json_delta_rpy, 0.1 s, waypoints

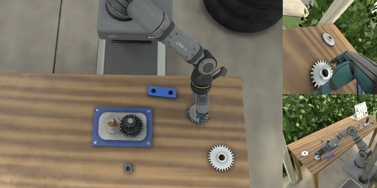R 465 283 29, 0 0 -100, 100 6 0, 58, tips 13 -10 103, 13 85 105, 5 37 62. Base. Camera 708 86 1035, -28 -1 -96, -3 100 0

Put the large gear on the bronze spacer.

{"arm": {"position": {"x": 3.9, "y": -0.1, "z": -11.6}, "rotation": {"roll": 0.0, "pitch": -0.1, "yaw": 0.7}, "grip": 0.73, "index": {"index_x": 0.0, "index_y": 2.8, "index_z": -0.9}, "middle": {"middle_x": 0.0, "middle_y": 0.3, "middle_z": -0.8}}, "base": {"forward": 0.6, "left": 0.3, "turn_left": 0.0}}
